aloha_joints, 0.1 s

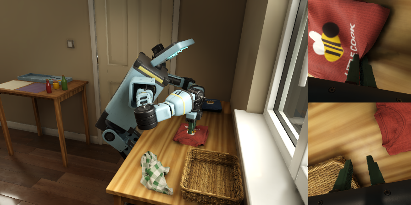R joints 119 91 -75 133 98 -99 65, 339 -404 919, 0 -1 -100, 38 92 -1, 29. L joints 107 6 -88 96 82 -73 71, 409 -116 795, -10 -33 -94, 28 90 -34, 4. Torso joints 337. Base. Camera 141 -1498 1508, -1 93 -37, 100 2 3
[1.870, 0.111, -1.530, 1.683, 1.432, -1.279, 1.245, 0.04, 2.084, 1.595, -1.315, 2.328, 1.715, -1.732, 1.138, 0.26, 0.337, 0.000, 0.000, 0.000]

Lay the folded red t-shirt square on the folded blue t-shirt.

[1.888, 0.108, -1.528, 1.608, 1.497, -1.286, 1.090, 0.00, 2.080, 1.595, -1.319, 2.328, 1.712, -1.728, 1.137, 0.26, 0.339, 0.000, 0.000, 0.000]
